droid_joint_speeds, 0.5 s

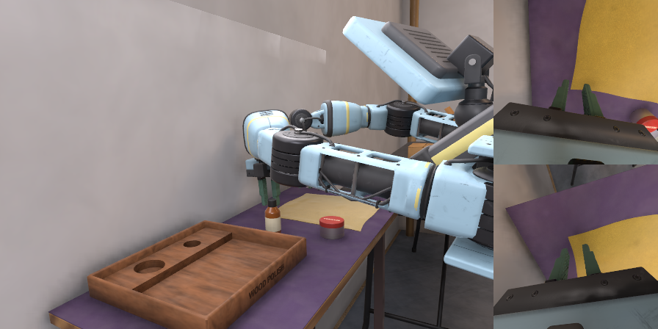R joints 143 20 -103 60 -72 93 -56, 657 -170 38, -6 -1 -100, -100 -7 6, 26. L joints 137 5 -89 51 98 -99 -38, 643 45 39, -6 0 -100, -100 -8 6, 26. Torso joints 220. Base. Camera 51 849 327, 63 -76 -18, -77 -63 -6

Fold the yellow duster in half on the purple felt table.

[-0.09, 0.01, -0.01, 0.03, -0.05, -0.10, 0.00, 0.76, -0.11, 0.01, -0.01, 0.04, -0.07, 0.10, 0.04, 0.76, 0.000, 0.000, 0.000, 0.000]
